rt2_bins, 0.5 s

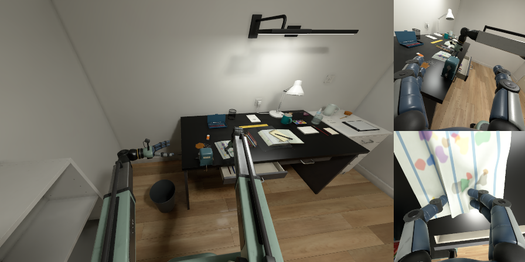R 754 -370 768, 17 -5 -98, -8 -100 3, 39, tips 0 -31 146, 12 23 147, -12 28 147. L 641 91 973, 21 -97 -7, -94 -22 25, 126, tips 0 75 145, 12 -74 147, -12 -74 147. Camera 47 -10 1535, 80 -9 -60, -11 -99 0

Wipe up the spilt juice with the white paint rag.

0 128 128 128 128 128 128 213 128 133 128 128 121 128 128 123 128 128 128 128 128 128 128 0 128 128 128 128 128 128 128 128 128
